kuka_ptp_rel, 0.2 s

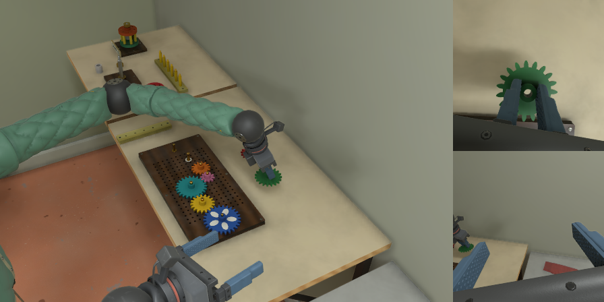R joints 46 60 -1 134 -119 65 16, 651 -360 425, 93 37 -7, 37 -89 25, 110. L joints 86 34 -76 90 -112 90 57, 930 135 96, 36 3 -93, 5 -100 -1, 21. Torso joints 530. Base. Camera 475 -867 1121, 23 72 -65, 95 -30 1

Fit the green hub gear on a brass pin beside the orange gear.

R: PTP_REL {A1 -1.44, A2 0.01, A3 0.69, A4 0.36, A5 -0.33, A6 -0.53, A7 -0.10}
L: PTP_REL {A1 -0.59, A2 4.54, A3 -0.03, A4 5.57, A5 0.14, A6 1.03, A7 3.74}
L: GRIP(0.3)
SET_torso({t1 6.7})
